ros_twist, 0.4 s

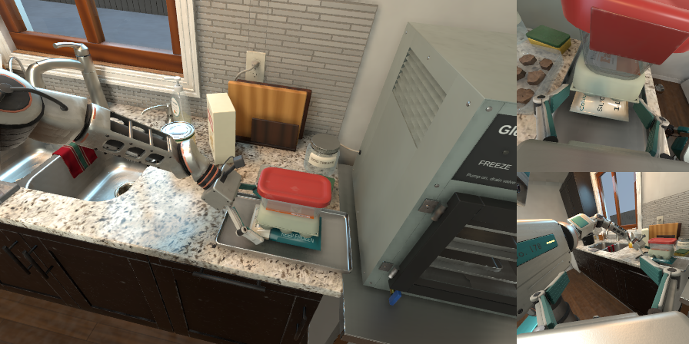R 358 -118 295, -12 99 -7, 99 12 1, 144. L 675 452 25, 56 -56 -62, -70 -71 0, 133. Camera 365 87 601, 46 61 -65, 83 -55 7

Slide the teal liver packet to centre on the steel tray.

right_twist: {linear: {x: 0.000, y: 0.000, z: 0.000}, angular: {x: 0.00, y: 0.00, z: 0.00}}
right_gripper: {position: 0.144}
left_twist: {linear: {x: -0.081, y: 0.073, z: 0.087}, angular: {x: 0.00, y: 0.00, z: 0.00}}
left_gripper: {position: 0.141}
